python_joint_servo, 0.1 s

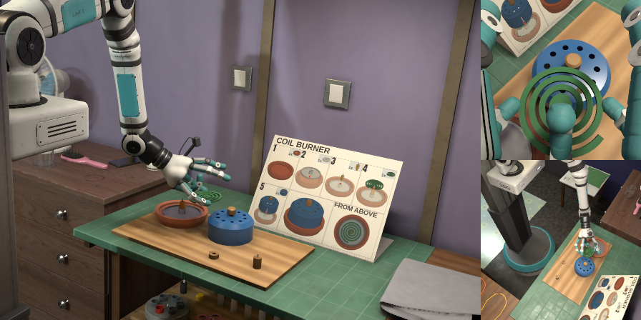R joints -6 69 97 -107 50 -53, 653 -116 144, 45 -68 -57, -75 5 -66, 95, tips 0 -90 147, 86 -28 147, 32 44 147, 13 -17 93, -51 -17 147. Torso joints 893. Camera -657 -825 693, 87 41 -29, 44 -89 7
arm.servo_j([-0.113, 1.197, 1.696, -1.869, 0.865, -0.925])
arm.gripper.move(0.095)
arm.move_thumb(0.000, -0.090, 0.147)
arm.move_index(0.086, -0.028, 0.147)
arm.move_middle(0.032, 0.044, 0.147)
arm.move_ring(0.013, -0.017, 0.093)
arm.move_little(-0.051, -0.017, 0.147)
torso.move(0.893)

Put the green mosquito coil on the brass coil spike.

arm.servo_j([-0.205, 1.235, 1.582, -1.715, 0.871, -1.029])
arm.gripper.move(0.092)
arm.move_index(0.085, -0.028, 0.147)
arm.move_middle(0.029, 0.041, 0.146)
arm.move_little(-0.047, -0.015, 0.147)
